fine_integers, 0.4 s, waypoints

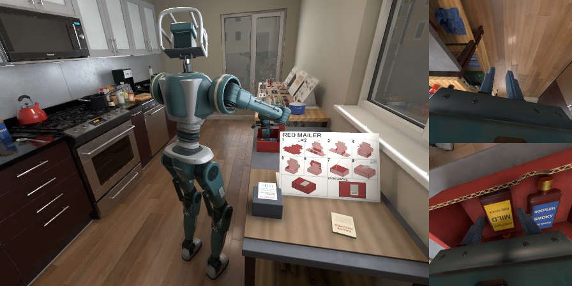R 505 -248 31, 8 -16 -98, 93 37 2, 68. L 432 230 251, 40 6 -91, -13 99 0, 24. Base. Camera -741 -738 648, 72 56 -42, 59 -80 -6
50479,-24835,3125,16736,24714,-1271,6768,43242,23013,25060,-1765,27197,427,2390,0,0,0

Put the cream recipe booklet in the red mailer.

50130,-25024,11176,16843,24638,-1420,7068,43221,23016,25056,-1766,27195,426,2390,-19,-10,0
